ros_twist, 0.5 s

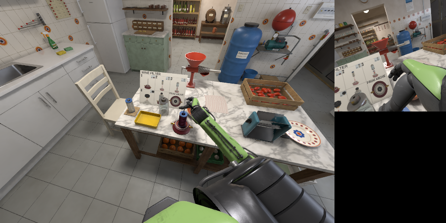R 572 -387 1035, 75 25 -61, 37 -92 7, 73, tips 15 3 125, 24 91 126, 6 91 125, -10 40 66. Base. Camera 121 -35 1566, 61 -30 -74, -44 -90 0

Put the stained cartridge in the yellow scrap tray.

twist: {linear: {x: -0.152, y: -0.028, z: -0.060}, angular: {x: 0.08, y: 0.13, z: 0.14}}
gripper: {position: 0.074}
thumb: {thumb_x: 0.000, thumb_y: 0.000, thumb_z: 0.000}
index: {index_x: 0.000, index_y: 0.000, index_z: 0.000}
middle: {middle_x: 0.000, middle_y: 0.000, middle_z: 0.000}
ring: {ring_x: 0.000, ring_y: 0.000, ring_z: 0.000}
cmd_vel: {linear: {x: 0.000, y: 0.000}, angular: {z: 0.000}}
